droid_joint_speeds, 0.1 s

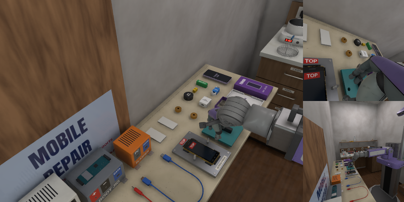R joints 14 87 28 -31 -67 53, 596 -214 970, -8 -3 -100, 49 -87 -1, 35, tips 15 21 122, 24 73 123, 6 71 123, -9 32 78, -18 32 70. Torso joints 695. Base. Camera 539 393 1618, 35 -68 -65, -91 -42 -5

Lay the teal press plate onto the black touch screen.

[0.36, -0.01, -0.040, 1.03, 0.75, -2.34, 0.68, 0.000, -0.018, 0.000, 0.000, -0.015, 0.000, 0.000, 0.000, 0.000, 0.000, 0.000, 0.000, 0.000, 0.000, 0.000, 0.000, 0.000, 0.000, 0.00]
